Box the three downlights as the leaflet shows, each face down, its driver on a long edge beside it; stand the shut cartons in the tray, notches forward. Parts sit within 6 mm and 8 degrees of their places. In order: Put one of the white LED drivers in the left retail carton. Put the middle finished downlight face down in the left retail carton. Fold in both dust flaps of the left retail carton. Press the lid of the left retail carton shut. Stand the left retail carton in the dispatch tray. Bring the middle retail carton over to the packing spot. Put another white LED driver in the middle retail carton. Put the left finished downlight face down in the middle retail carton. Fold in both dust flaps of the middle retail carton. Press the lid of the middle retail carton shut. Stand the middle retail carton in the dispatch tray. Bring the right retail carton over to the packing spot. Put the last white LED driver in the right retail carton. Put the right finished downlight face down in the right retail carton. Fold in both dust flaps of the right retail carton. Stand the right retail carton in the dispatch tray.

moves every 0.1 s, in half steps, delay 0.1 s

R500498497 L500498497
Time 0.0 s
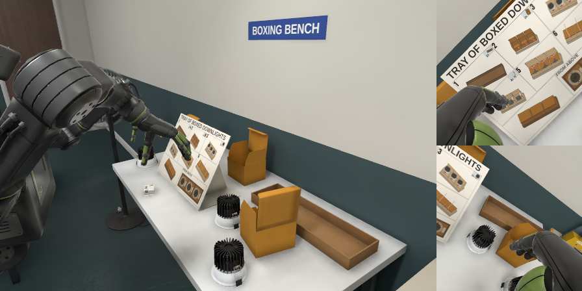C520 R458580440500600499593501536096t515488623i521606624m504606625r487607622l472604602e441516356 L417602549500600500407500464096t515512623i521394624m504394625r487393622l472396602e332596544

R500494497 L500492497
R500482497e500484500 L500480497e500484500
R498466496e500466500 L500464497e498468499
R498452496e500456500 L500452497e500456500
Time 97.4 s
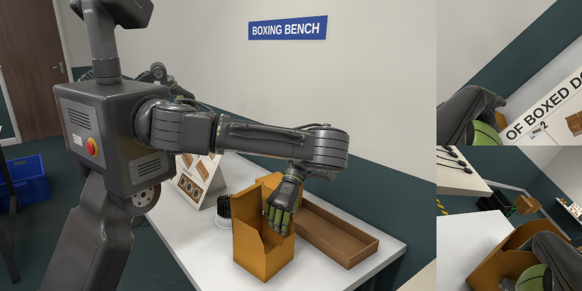C520 R540633426485597481450476417000t516540623i521555626m504551625r487547622l473549610e552557394 L460582565500600500411500454072t515513623i515394624m506456574r490459568l479461560e373571546

Rt500496500i500504500m500504500r500504500l500504500 Lr500500498
Rt499489500i500510499m500509498r500515499l500513500
R499500498t499480500i500518499m500515499r500521500l499519500
Rt499486501i500513500m500516501r500515500l500518500
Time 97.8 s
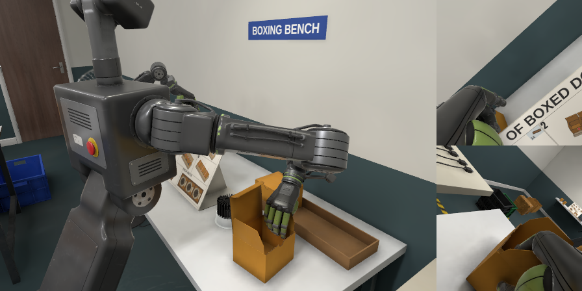C520 R540634426485597481450476417018t516529624i521565625m504560624r487561621l472561610e552558394 L461582565500600500411500454072t515513623i515394624m506456574r490459566l479461560e373571546

Ri500506500r501511500
Rl500506499
Rm500502500
R499492498r500501500l500502500
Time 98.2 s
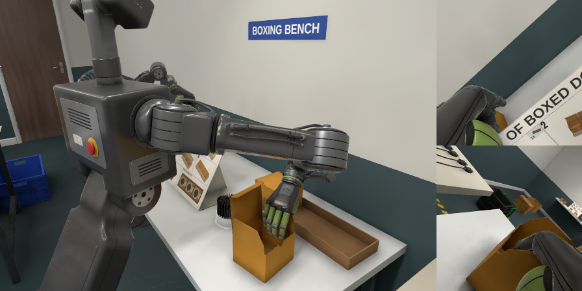C520 R540634426485597481450476417035t515522624i521571625m504571625r488571621l472573609e552558394 L461582565500600500411500454072t515513623i515394624m506456574r490459566l479461560e373571546

R499480498
R499464498
R497448499
R497434499e504466489
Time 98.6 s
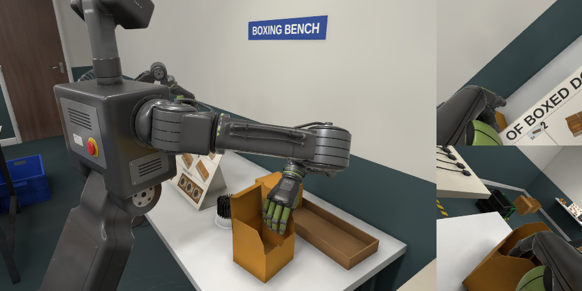C520 R540627426485597481450476417035t515522624i521571625m504571625r488572621l472574609e552555392 L461582565500600500411500454072t515513623i515394624m506456574r490459566l479461560e373571546

R499424498e504452489
R499416498e504442494
R499414498e500436496 Le500500500
R499426498e498448496
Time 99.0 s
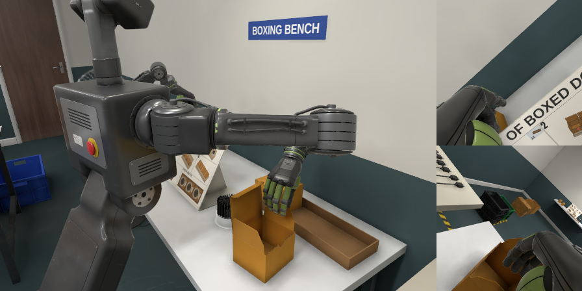C520 R540609426485597481450476417035t515522624i521571625m504572625r488572621l472574609e553543390 L461582565500600500411500454072t515513623i515394624m506456574r490459566l479461560e373571546

R499444498e497464495
R499466498e498480496
R499486498e500494504
Re500496504
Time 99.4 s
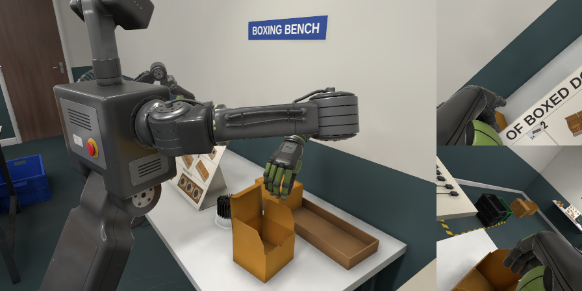C520 R540601426485597481450476417035t515522624i521571625m504572625r488572621l472574609e552538389 L461582565500600500411500454072t515513623i515394624m506456574r490459566l479461560e373571546

hold
hold
hold
B499501497
B497503487
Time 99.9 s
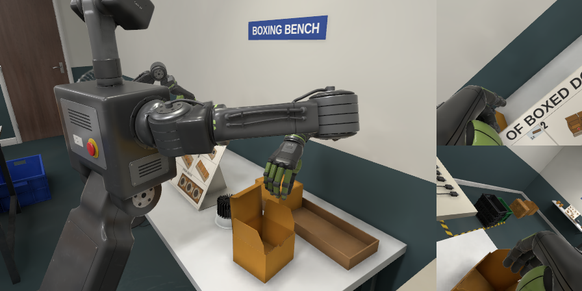C520 R540601426485597481450476417035t515522624i521571625m504572625r488572621l472574609e552537388 L461582565500600500411500454072t515513623i515394624m506456574r490459566l479461560e374571546

B493507472
B490510458
B487513446
R495496499 B485516437
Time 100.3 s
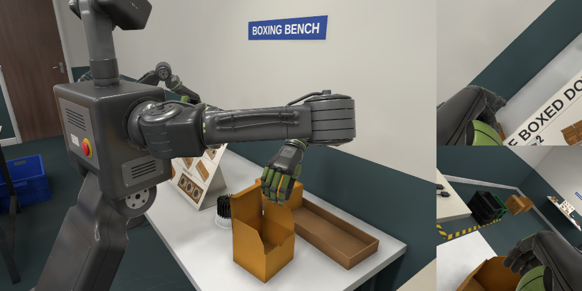C520 R535602414483597482442476422035t515522624i521571625m504572625r488572621l472574609e540537374 L469582561500600500407500463072t515513623i515394624m506456574r490459566l479461560e382571551

B483517431
B482518429
B483518430
B484517432
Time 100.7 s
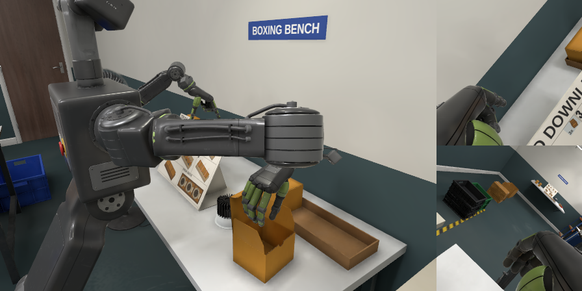C520 R518601392480597487427476436035t515522624i521571625m504572625r488572621l472574609e515537351 L485582549500600500401500483072t515513623i515394624m506456574r490459566l479461560e398571558

B486515438
B488512449
B490509461
B493506475
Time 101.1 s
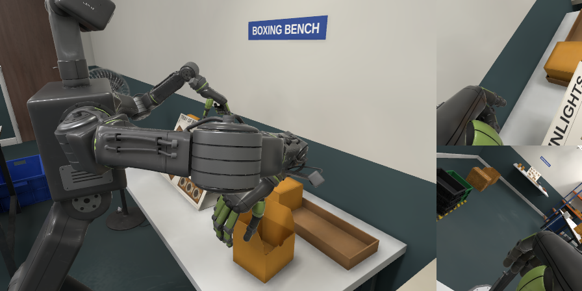C520 R502601377478597490417476450035t515522624i521571625m504572625r488572621l472574609e494537338 L496582537500600500400500501072t515513623i515394624m506456574r490459566l479461560e412571561

B497503488
hold
hold
hold
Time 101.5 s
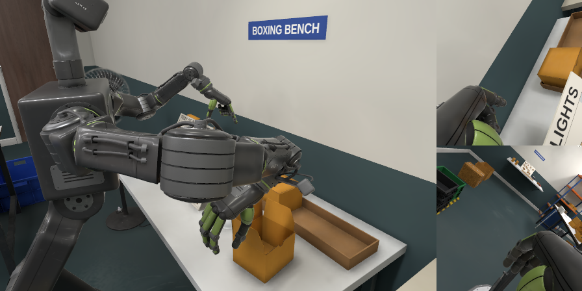C520 R499601374477597491415476453035t515522624i521571625m504572625r488572621l472574609e491537337 L499582535500600500400500504072t515513623i515394624m506456574r490459566l479461560e414571561

hold
hold
L482488495t500489502i500510502
L465478491t500488502i500512502
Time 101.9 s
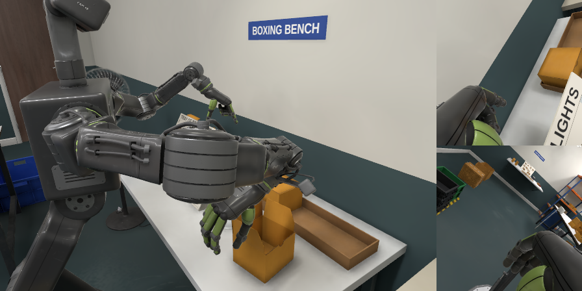C520 R499601374477597491415476453035t515522624i521571625m504572625r488572621l472574609e491537336 L498582534500600500400500504072t515512623i515395624m506456574r490459566l479461560e413571561

L439462486t500487501i500513501
L417446481t500490500i500511500
L404436482t500491500i500511500
L397432485t500497500i500499500
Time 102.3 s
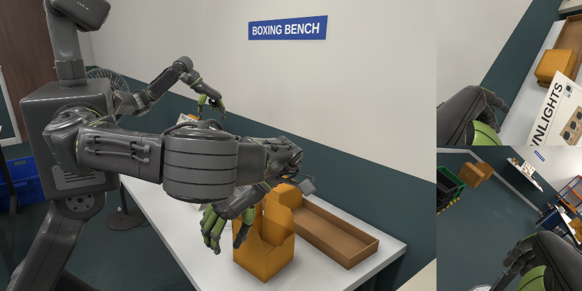C520 R499601374477597491415476453035t515522624i521571625m504572625r488572621l472574609e491537336 L484573531500600500400500504047t515496625i515412626m506456574r490459566l479461560e402564565

L398430491t500491500i500508500m500500499r500500499l500500499
L404430497t500498500i500503500m500501500r501500500l501500500
L417438505t500498500i500503500m500501500
L432446513t500499499i500503499m500500501
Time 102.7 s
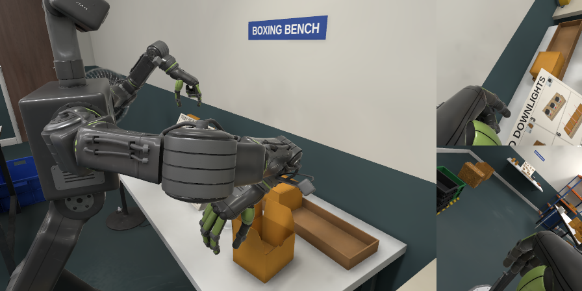C520 R499601374477597491415476453035t515522624i521571625m504572625r488572621l472574609e491537336 L463558530501600500400501504037t515490625i515418626m506457574r490460566l479461559e386552567

Re502500501 L440450515t501484498i501518497m500499498r500500498l500500498e444468494
L434446528t500500499i500501500m500499500r499500500l499500500e491516496
L423442548t500502500i500494500e506536499
L427450571i499490501m500500501l500500501e491526496
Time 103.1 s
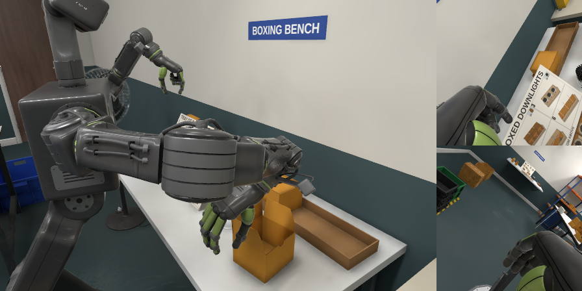C520 R499601374477597491415476453035t515522624i521571625m504572625r488572621l472574609e491537337 L449546535501600500400501504028t515484624i515425625m506456574r490460565l478461559e381553566

L436464590500498500500e480516494
L453488601502490501500t500501500e483522493
L467512608501478503500e479526491
L480536607501466503500e474534488
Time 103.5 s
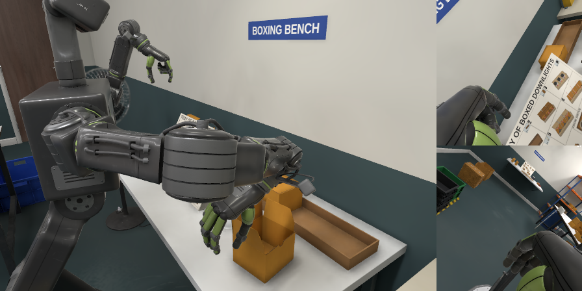C520 R499601374477597491415476453035t515522624i521571625m504572625r488572621l472574609e491537337 L438541553501600499400501501035t515488624i515419625m506456574r490460566l478461559e378557565

L489554603502458501500e472540484
L494568597502458501500e461538479
L497578592502460501500e456536476
L497588584502464501500e470544476
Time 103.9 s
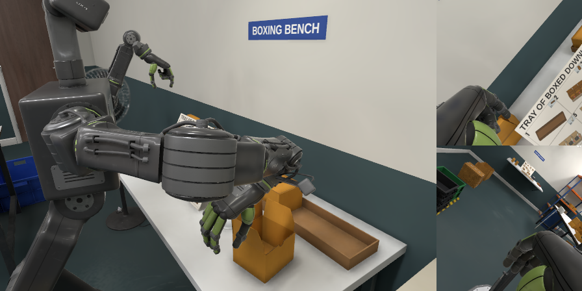C520 R499601374477597491415476453035t515522624i521571625m504572625r488572621l472574609e491537337 L436554578500600499405500470036t515488624i515419625m506456574r490460566l478461559e369567561

L500592577502470501500e480550475
L501600570503478499500e483550475
L500602565503486499500
L500608562
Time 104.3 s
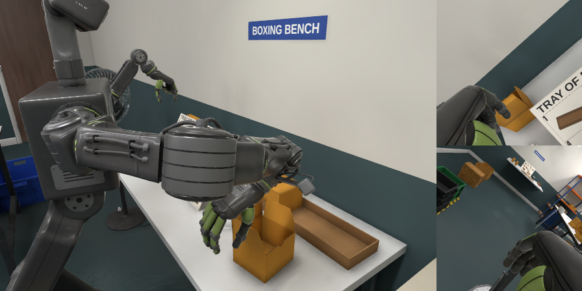C520 R499601374477597491415476453035t515522624i521571625m504572625r488572621l472574609e491537337 L436575594500600499412500452036t515488624i515419625m506456574r490460566l478461559e365577555

L500608558
L498610554
L497612551
L496614546
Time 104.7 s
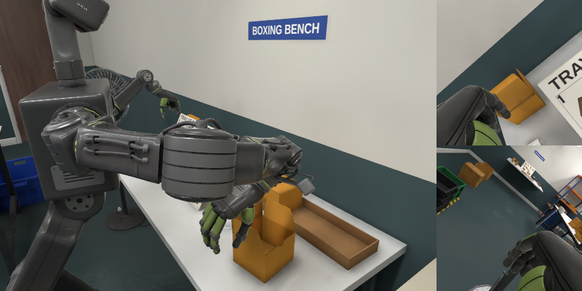C520 R499601375477597491415476453035t515522624i521571625m504572625r488572621l472574609e491537337 L436598607500600499413500451036t515488624i515419625m506456574r490460566l478461559e365584551

L497614541
L496612538
L497606534
L498584525
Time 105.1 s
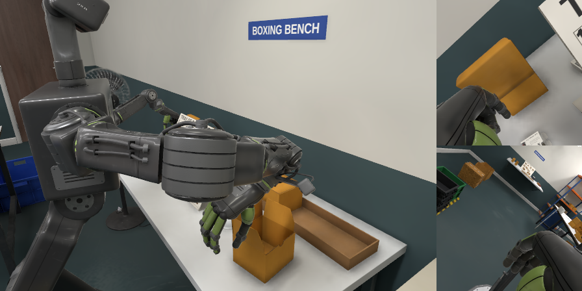C520 R499601375477597491415476453035t515522624i521571625m504572625r488572621l472574609e491537337 L435622616500600499413500451036t515488624i515419625m506456574r490460566l478461559e368589549

L497558515
L497530505
hold
L498500499
